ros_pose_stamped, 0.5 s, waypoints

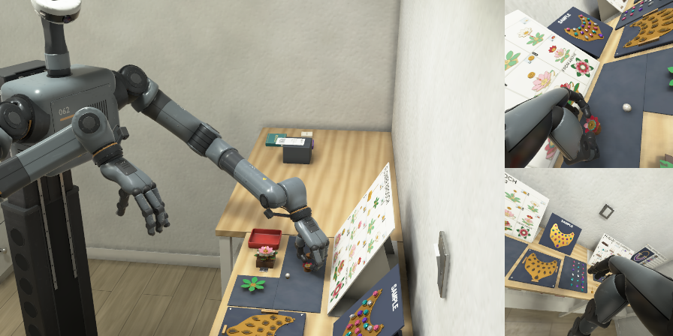R 540 -239 356, 0 0 -100, 100 0 0, 96, tips 17 -13 122, 29 106 123, 6 107 125, -18 107 121. L 682 274 14, -1 1 -100, -95 32 1, 13, tips 17 -25 108, 26 -66 110, 6 -44 69, -13 -41 61. Base. Camera 1413 -1120 967, -51 77 -38, 84 55 -2
right_pose: {position: {x: 0.5400, y: -0.2387, z: 0.3561}, orientation: {x: -0.707, y: -0.707, z: 0.000, w: 0.000}}
right_gripper: {position: 0.0960}
right_thumb: {thumb_x: 0.0168, thumb_y: -0.0127, thumb_z: 0.1219}
right_index: {index_x: 0.0291, index_y: 0.1060, index_z: 0.1235}
right_middle: {middle_x: 0.0056, middle_y: 0.1070, middle_z: 0.1246}
right_ring: {ring_x: -0.0180, ring_y: 0.1068, ring_z: 0.1211}
left_pose: {position: {x: 0.6824, y: 0.2737, z: 0.0142}, orientation: {x: 0.584, y: -0.812, z: -0.005, w: 0.002}}
left_gripper: {position: 0.0130}
left_thumb: {thumb_x: 0.0174, thumb_y: -0.0251, thumb_z: 0.1080}
left_index: {index_x: 0.0256, index_y: -0.0656, index_z: 0.1095}
left_middle: {middle_x: 0.0056, middle_y: -0.0436, middle_z: 0.0692}
left_ring: {ring_x: -0.0133, ring_y: -0.0413, ring_z: 0.0611}
base: {forward: 0.0000, left: 0.0000, turn_left: 0.000}

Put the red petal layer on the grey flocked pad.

right_pose: {position: {x: 0.5399, y: -0.2388, z: 0.3562}, orientation: {x: -0.707, y: -0.707, z: 0.000, w: 0.000}}
left_pose: {position: {x: 0.6819, y: 0.2741, z: 0.0109}, orientation: {x: 0.580, y: -0.815, z: -0.005, w: 0.002}}
left_gripper: {position: 0.0096}
left_thumb: {thumb_x: 0.0181, thumb_y: -0.0268, thumb_z: 0.1069}
left_index: {index_x: 0.0257, index_y: -0.0617, index_z: 0.1081}
left_middle: {middle_x: 0.0056, middle_y: -0.0436, middle_z: 0.0694}
left_ring: {ring_x: -0.0132, ring_y: -0.0413, ring_z: 0.0610}
base: {forward: 0.0000, left: 0.0001, turn_left: 0.000}
